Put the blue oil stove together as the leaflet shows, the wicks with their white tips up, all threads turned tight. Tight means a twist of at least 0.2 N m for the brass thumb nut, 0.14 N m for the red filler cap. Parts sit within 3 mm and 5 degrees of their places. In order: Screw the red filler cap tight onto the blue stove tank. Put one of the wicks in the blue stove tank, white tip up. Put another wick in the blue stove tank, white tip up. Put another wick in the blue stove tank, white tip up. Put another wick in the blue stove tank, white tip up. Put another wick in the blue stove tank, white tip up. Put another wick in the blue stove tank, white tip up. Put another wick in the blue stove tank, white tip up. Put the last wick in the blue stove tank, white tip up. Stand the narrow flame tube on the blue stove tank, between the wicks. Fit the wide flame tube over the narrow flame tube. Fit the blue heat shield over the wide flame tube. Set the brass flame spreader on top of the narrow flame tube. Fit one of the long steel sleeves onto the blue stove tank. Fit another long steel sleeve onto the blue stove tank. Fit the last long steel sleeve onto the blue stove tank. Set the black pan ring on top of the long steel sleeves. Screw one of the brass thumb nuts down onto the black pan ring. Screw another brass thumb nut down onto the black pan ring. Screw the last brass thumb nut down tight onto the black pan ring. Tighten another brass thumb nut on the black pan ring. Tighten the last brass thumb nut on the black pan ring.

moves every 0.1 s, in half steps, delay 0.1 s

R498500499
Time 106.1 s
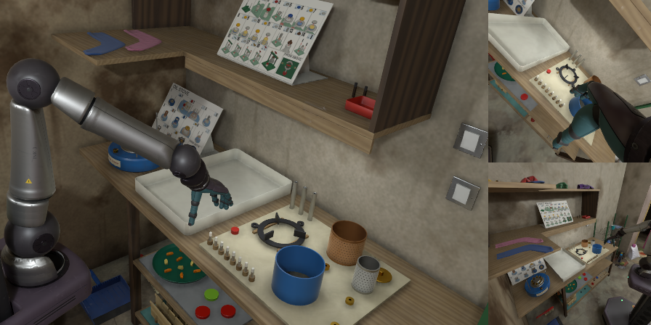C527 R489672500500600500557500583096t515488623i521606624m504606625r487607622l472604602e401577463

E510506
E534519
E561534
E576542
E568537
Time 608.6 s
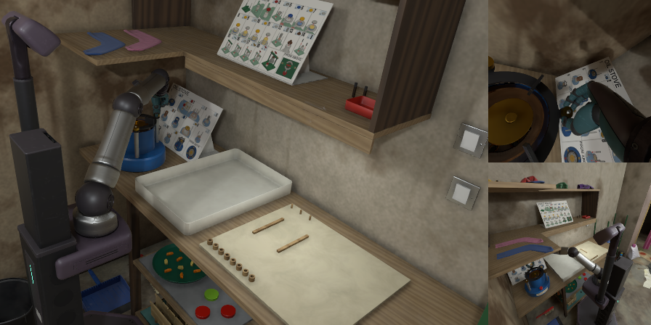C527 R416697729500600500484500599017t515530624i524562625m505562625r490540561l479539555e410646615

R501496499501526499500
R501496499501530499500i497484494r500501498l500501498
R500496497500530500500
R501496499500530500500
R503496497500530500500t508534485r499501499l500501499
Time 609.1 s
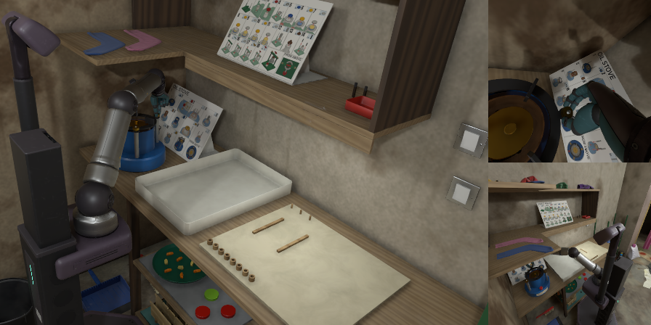C527 R416696729500600500502500600017t512530624i524562625m506562625r490541558l479540552e405644614

R503496497501530499500
R503496497501530499500
R501496496501530499500t510534485m499484492r500501499
R503496497500530500500
R503496497500530500500
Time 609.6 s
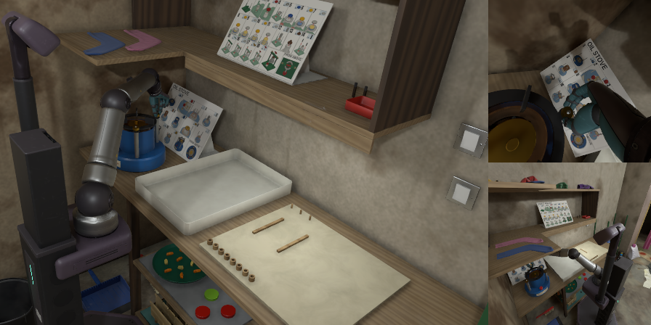C527 R416697729500600500523500597017t511530624i524562625m507563625r490542557l478541551e400643614

R503496497500532500500
R500496497501532499500
R500496497501530499500
R501496496500528500500t512534485r500501499
R501496496500522500500
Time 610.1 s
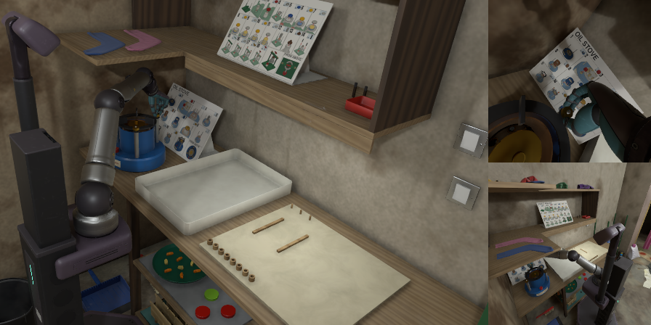C527 R416697729500600500544500590017t511530624i524562625m507563625r490542556l478541551e394644615

R501496496500518500500
R501496496500514500500t514534485i497483494
R501496496500512500500
R500498497500510500500
R500498497500510500500
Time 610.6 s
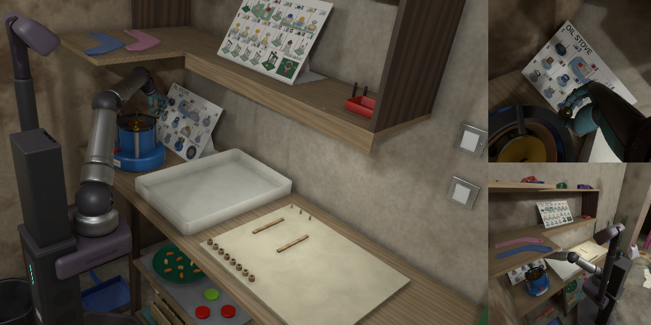C527 R416696729500600500555500584017t512530624i524562625m507562625r490543556l478541551e391646616

R500498497500512500500
R500498497500512500500t514534484i497483493
R500496497500512500500
R500496497500510500500
R500496497500510500500t515534484
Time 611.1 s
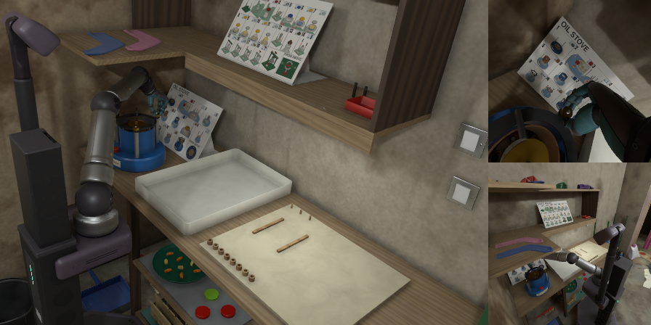C527 R416697729500600500561500579017t512530624i524562625m507562625r490543556l478541551e390647617

R500496497500512500500
R500498497500512500500
R500498497501512499500
R500496497501512499500t516535484
R500496497500512500500
